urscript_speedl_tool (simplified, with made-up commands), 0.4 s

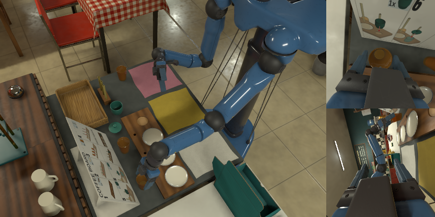R 35 1129 987, 14 0 -99, 0 100 0, 76. L -55 1257 521, -30 94 -16, -47 0 88, 72. Base. Camera 2130, 2 81 59, 100 -3 0

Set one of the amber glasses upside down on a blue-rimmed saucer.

right: speedl(in_tool([0.000, 0.000, 0.000, 0.00, 0.00, 0.00]), a=5)
right: rq_move(49)
left: speedl(in_tool([0.001, 0.000, 0.001, 0.00, 0.00, 0.00]), a=5)
left: rq_move(80)
set_base([0.000, 0.000, 0.000])
